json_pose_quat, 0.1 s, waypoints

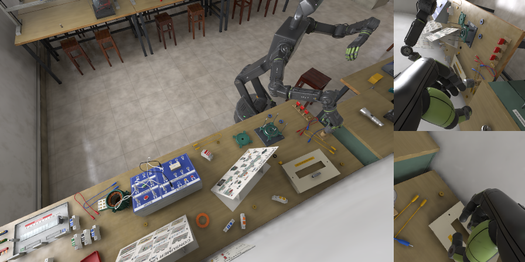R 527 -548 1048, 2 1 -100, 99 -15 2, 9, tips 17 30 106, 18 64 108, 6 44 74, -10 41 66, -21 39 60. L 472 26 1148, 47 -35 -81, 59 81 -1, 26, tips 15 -26 125, 21 -67 125, 4 -67 125, -13 -67 122, -28 -69 109. Base. Camera 239 -1483 2018, -33 39 -86, 81 58 -4
{"right": {"position": [0.527, -0.548, 1.048], "rotation": [0.002, 0.757, 0.653, 0.010], "gripper": 0.009, "thumb": [0.017, 0.030, 0.106], "index": [0.018, 0.064, 0.108], "middle": [0.006, 0.044, 0.074], "ring": [-0.010, 0.041, 0.066], "little": [-0.021, 0.039, 0.060]}, "left": {"position": [0.472, 0.026, 1.148], "rotation": [0.290, 0.294, 0.905, -0.099], "gripper": 0.026, "thumb": [0.015, -0.026, 0.125], "index": [0.021, -0.067, 0.125], "middle": [0.004, -0.067, 0.125], "ring": [-0.013, -0.067, 0.122], "little": [-0.028, -0.069, 0.109]}, "base": [0.000, 0.000, 0.000]}

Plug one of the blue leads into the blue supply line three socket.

{"right": {"position": [0.521, -0.540, 0.888], "rotation": [0.000, 0.757, 0.654, 0.012], "index": [0.017, 0.065, 0.108], "middle": [0.006, 0.043, 0.074]}, "left": {"position": [0.473, 0.026, 1.148], "index": [0.021, -0.068, 0.125], "middle": [0.004, -0.066, 0.125], "little": [-0.028, -0.068, 0.109]}}
